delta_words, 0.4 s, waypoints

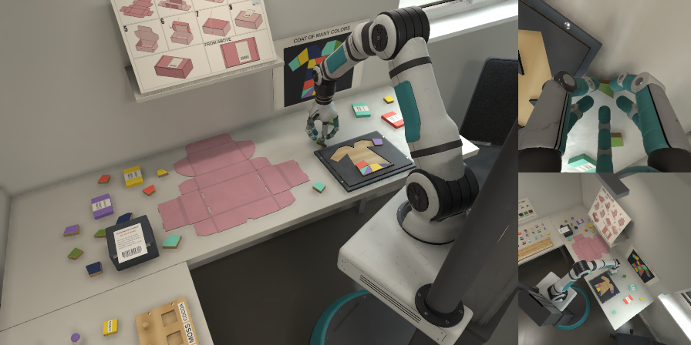R 184 846 1097, 0 100 0, -7 0 100, 34, tips 0 -25 147, 23 -8 146, 15 20 146, -15 20 146, -23 -7 147. Base. Camera 1688, -4 68 73, 100 6 0

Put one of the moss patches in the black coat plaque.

R down 26 away 1 tipaway 0 open 1i500500500m500500500r500500500l500500500 B500500500
